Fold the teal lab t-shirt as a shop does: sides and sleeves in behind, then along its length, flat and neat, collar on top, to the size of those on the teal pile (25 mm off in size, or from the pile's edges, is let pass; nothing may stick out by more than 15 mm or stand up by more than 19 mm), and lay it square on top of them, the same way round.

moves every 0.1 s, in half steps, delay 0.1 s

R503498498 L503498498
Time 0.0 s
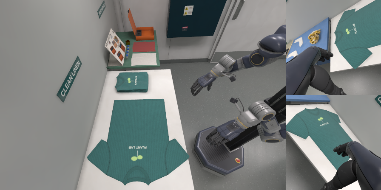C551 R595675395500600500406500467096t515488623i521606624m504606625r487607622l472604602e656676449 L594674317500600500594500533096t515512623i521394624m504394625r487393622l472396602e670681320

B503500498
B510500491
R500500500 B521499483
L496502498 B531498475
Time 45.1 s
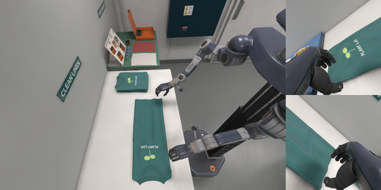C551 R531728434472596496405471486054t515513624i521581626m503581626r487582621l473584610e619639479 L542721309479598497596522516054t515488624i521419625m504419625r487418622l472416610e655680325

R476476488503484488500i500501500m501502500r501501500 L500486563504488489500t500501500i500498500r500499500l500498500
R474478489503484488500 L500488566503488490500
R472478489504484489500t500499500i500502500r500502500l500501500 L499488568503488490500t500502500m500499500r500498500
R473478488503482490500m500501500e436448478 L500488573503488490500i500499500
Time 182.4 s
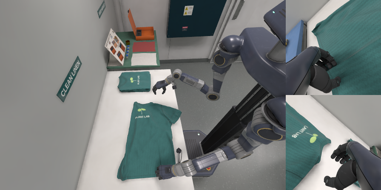C551 R527717431493600500400493501049t515515624i521579625m504579625r487579622l473581610e623689402 L523751286497600500600503499033t515475623i521428625m504427625r487427622l472425609e624689303

Lm500499500
Lt501497501i500503500m500501500r500506500l500506500
Lt501490499i500506499m500502499
Lt502483497i500509498m500504499
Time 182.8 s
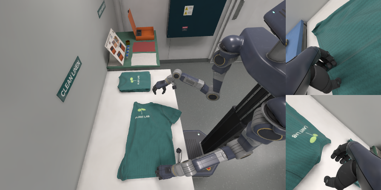C551 R527717431493600500400493501049t515515624i521579625m504579625r487579622l473581610e623689402 L523751286497600500600503499031t515475624i521430625m504428625r487432622l472430609e624689303

Lt502475492i499513497m500507498r500502500
Lt502482494m500507499r500502500l501502500
Lt500493498i500506499r500503500l501503500
Lt499505503i500500501m500502501r500504500l500504500
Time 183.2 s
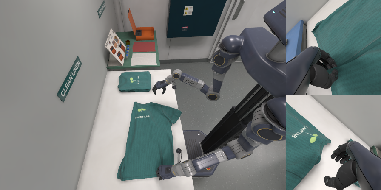C551 R527717431493600500400493501049t515515624i521579625m504579625r487579622l473581610e623689402 L523752286497600500600503499003t517455618i520439623m504434623r487434622l472432609e624689303

Lt499507503r500504500l500504500
Lt499507503i500499501r500503500l500503500
Lt499507503i500498501r500501500l500501500
Lt499509503i500497501m500500501r500498500l500499500
Lt499511503i500496501r500497500l500497500
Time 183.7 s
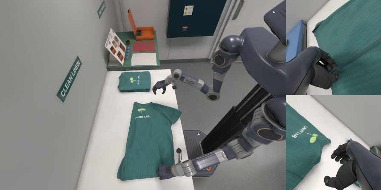C551 R527717431493600500400493501049t515515624i521579625m504579625r487579622l473581610e623689402 L523752286497600500600503499008t516460621i520439624m504435624r487438622l472436609e625689303

Lt499508503i501499501m500501501r500499500l500499500
Lt500504501m500499500r500504500l500503500
Lt500497500i500503500m500501500r500504500
Lt501492498i499506498m500502499r500504500l500504500
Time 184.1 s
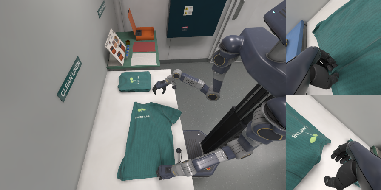C551 R527717431493600500400493501049t515515624i521579625m504579625r487579622l473581610e623689402 L522751287497600500600503499011t515463623i521437625m504436625r487437622l472435609e624689303

hold
Lt501487495i500508497m500504498
Lt501490496m500504499r500501500l500501500
Lt502485493i500510497m500505499
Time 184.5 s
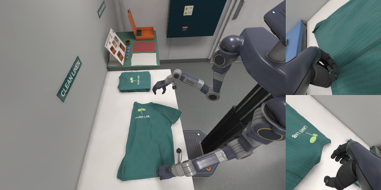C551 R527717431493600500400493501049t515515624i521579625m504579625r487579622l473581610e623689402 L523752286497600500600503499002t516457621i520441624m504438624r487441622l472439609e624689303

Lt502482491i499512496m501505499r500501500
Lt502481491r500501500l500501500
Li499513495m500505498r500502500
Lt502480490i500514495m500505498l500502500
hold
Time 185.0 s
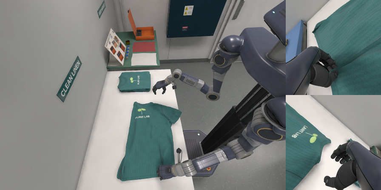C551 R527717431493600500400493501049t515515624i521579625m504579625r487579622l473581610e623689402 L523752286497600500600503499000t516455621i521441624m504441624r487443622l472441609e625689302

Lr500501500
Lm500505498
Lt502480490
hold
Ll500501500
Li499515494m501506498r500501500
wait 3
L503492498
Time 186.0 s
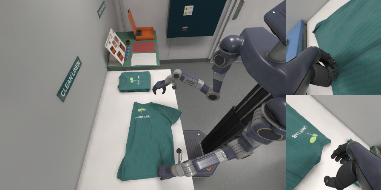C551 R527717431493600500400493501049t515515624i521579625m504579625r487579622l473581610e623689402 L523752286497600500600503499000t517455621i522441625m505442624r487445622l472443609e625689302

L504482495500500500500
L503474490500500503500
L502470489501500504500t502479490
L503468488501500504500
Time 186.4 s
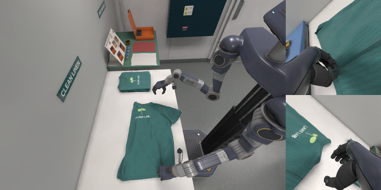C551 R527717431493600500400493501049t515515624i521579625m504579625r487579622l473581610e623689402 L523747285495600500600505499000t517455621i522441625m505442624r487445622l472443609e626689302

L503466488499500506500
L502466486i498516494l501501500e507498490
L500464487501500504500e502500493
L500462487501500504500
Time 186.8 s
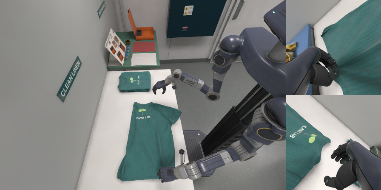C551 R527717431493600500400493501049t515515624i521579625m504579625r487579622l473581610e623689402 L523740282492600500600508499000t517455621i521440625m505441624r487445622l472443609e627689300

L502462483499500506500i499517494r500501500
L501460484499500506500
L502460483501500504500m500507498
L502460483501500504500t502479489
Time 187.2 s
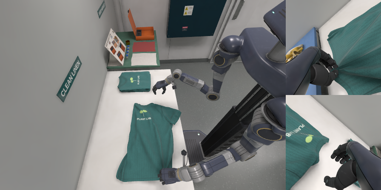C551 R527717431493600500400493501049t515515624i521579625m504579625r487579622l473581610e623689402 L522732279488599500599512499000t517455622i521441625m505441624r487446622l473444609e628689300

L502460483501500504500t502478489
L502462483499500506500i499517493r500501500l500501500
L502462486
L502462483500500503500m500507497
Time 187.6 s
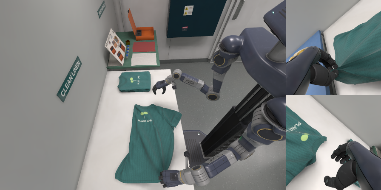C551 R527717431493600500400493501049t515515624i521579625m504579625r487579622l473581610e623689402 L523723275485599500599515499000t517455622i522441625m505442625r487446622l473444609e626689302

L501464484501500504500
L501466484501500504500
L502466486500500503500i497518493
L502468486500500503500
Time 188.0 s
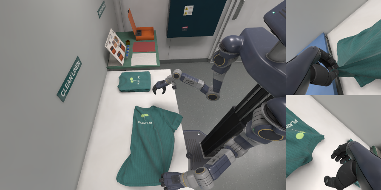C551 R527717431493600500400493501049t515515624i521579625m504579625r487579622l473581610e623689402 L522716271482598501598518499000t517455622i523441625m504442625r487447622l473445609e622690306

L502472486500500503500
L503474488500500503500t502478489
L503478490500500503500
L502486493
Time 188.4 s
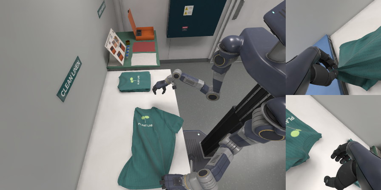C551 R527717431493600500400493501049t515515624i521579625m504579625r487579622l473581610e623689402 L522710269480598500598520499000t516455622i520441626m504443625r487447622l473445609e616690309

Ll500501500
hold
hold
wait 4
L502494493501500502500
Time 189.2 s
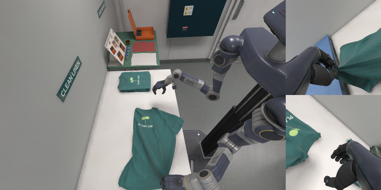C551 R527717431493600500400493501049t515515624i521579625m504579625r487579622l473581610e623689402 L522709268480598500598520499000t516455622i520440626m504443625r487447622l473446609e614690310

L502490489
L502488486
L501488484498500501500
L501486482
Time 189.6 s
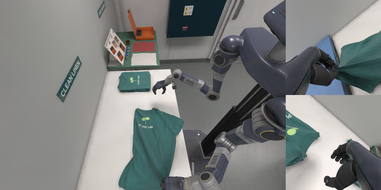C551 R527717431493600500400493501049t515515624i521579625m504579625r487579622l473581610e623689402 L522707265479598501598521499000t516455622i520440626m504443625r487447622l473446609e610689312

L503486480501500502500e458492514
L501486479e458492511
L500486480500500503500e462492506
L501484482
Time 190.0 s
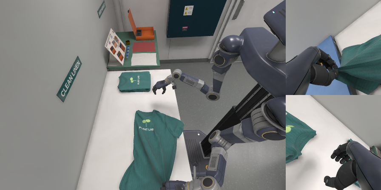C551 R527717431493600500400493501049t515515624i521579625m504579625r487579622l473581610e623689402 L522704261478597501597522499000t516455622i520440626m504443625r487447622l473446609e602688314

L503484480
L501486482
L501486482
L502488483500500503500
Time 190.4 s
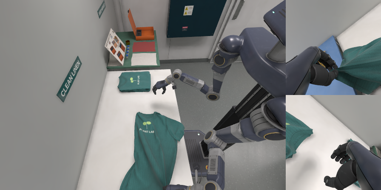C551 R527717431493600500400493501049t515515624i521579625m504579625r487579622l473581610e623689402 L522701256477597500597523499000t516455622i520440626m504443625r487447622l473446609e593686314

L503490488
L502494493
L502496499
hold
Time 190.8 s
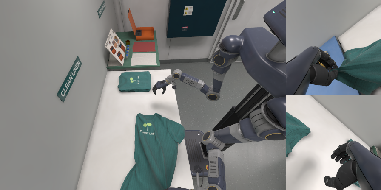C551 R527717431493600500400493501049t515515624i521579625m504579625r487579622l473581610e623689402 L522699254476597500597524499000t516455622i520440626m504443625r487447622l473446609e591685313

hold
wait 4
R504500482
R504502462
R504504452
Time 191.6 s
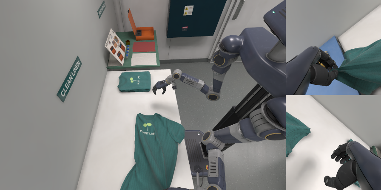C551 R527717429493600500400493501049t515515624i521579625m504579625r487579622l473581610e624689401 L522699255476597500597524499000t516455622i520440626m504443625r487447622l473446609e591685313

R504506449
R504512446502500499500
R506518445
R507520447499500498500
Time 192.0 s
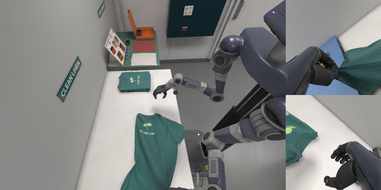C551 R527719418494600500400494501049t515515624i521579625m504579625r487579622l473581610e628688398 L522699254476597500597524499000t516455622i520440626m504443625r487447622l473446609e591685313

R507522447
R507526450
R508530454500500497500
R508534461
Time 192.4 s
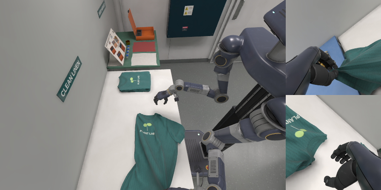C551 R528725406495600500400495501049t515515624i521579625m504579625r487579622l473581610e633686394 L522699254476597500597524499000t516455622i520440626m504443625r487447622l473446609e591685313

R509536466
R507534470
R506530475
R506518488
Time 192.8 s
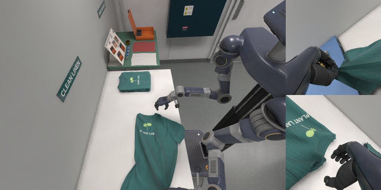C551 R530732398496600500400496501049t515515624i521579625m504579625r487579622l473581610e635685393 L522699254476597500597524499000t516455622i520440626m504443625r487447622l473446609e591685313

R503506498
R503500500499500498500
R501498502
hold
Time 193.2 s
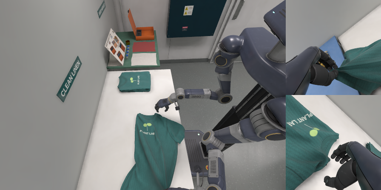C551 R530735396496600500400496501049t515515624i521579625m504579625r487579622l473581610e636685392 L522699254476597500597524499000t516455622i520440626m504443625r487447622l473446609e591685313

R501500502
R493506500
R483512501
R478516501
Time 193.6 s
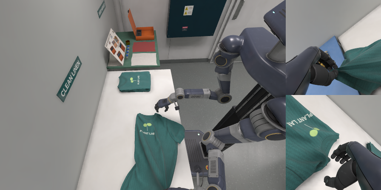C551 R529736396497600500400497501049t515515624i521579625m504579625r487579622l473581610e633686395 L522699254476597500597524499000t516455622i520440626m504443625r487447622l473446609e591685313

R480520500
R482524499
R484526499m500499500
R490528500
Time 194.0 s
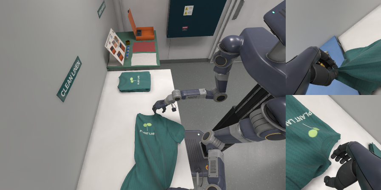C551 R524741396497600500400497501049t515515624i521579625m504579625r487579622l473581610e629688400 L522699254476597500597524499000t516455622i520440626m504443625r487447622l473446609e591685313

R494528499
R497528500
R498528501t500501500l500499499
R498528501i500499500
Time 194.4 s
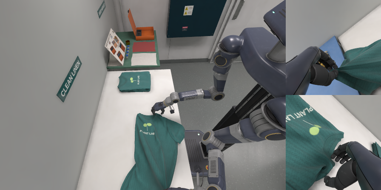C551 R522747396497600500400497501049t515515624i521579625m504579625r487579622l473581610e628688402 L522699254476597500597524499000t516455622i520440626m504443625r487447622l473446609e591685313

R500524500500500500500
hold
R503502500
hold
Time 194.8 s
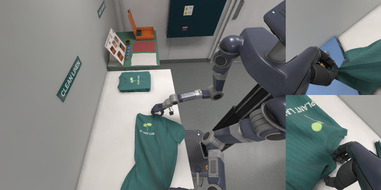C551 R522751396497600500400497501048t515515624i521578625m504579625r487579622l473580609e626689403 L522699254476597500597524499000t516455622i520440626m504443625r487447622l473446609e591685313

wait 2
R500500503r500496500l500497500
Rt500510499i500495500m500498500r500494500l500495500
R500500503t501521496i500490499m500494499
R500500503t502531492i499484497m501491498r500496500l500497500
